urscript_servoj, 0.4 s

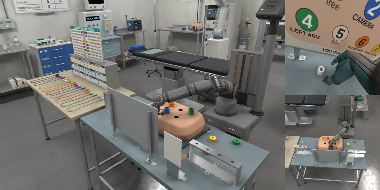R joints -12 61 -56 73 87 45 -31, 657 -156 72, 15 30 -94, 88 -47 -1, 26, tips 13 13 104, 13 65 105, 5 37 62. Torso joints 471. Base. Camera 1308 581 757, -60 -69 -40, -74 67 -4
servoj([-0.2063, 1.0592, -0.9775, 1.2697, 1.5227, 0.7800, -0.5386])
rq_move(173)
set_thumb([0.013, 0.013, 0.104])
set_index([0.013, 0.065, 0.105])
set_middle([0.005, 0.037, 0.062])
set_torso([0.471])
set_base([0.000, 0.000, 0.0000])

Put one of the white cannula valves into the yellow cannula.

servoj([-0.2114, 1.1356, -0.9549, 1.2143, 1.5589, 0.7126, -0.4859])
set_thumb([0.013, 0.013, 0.105])
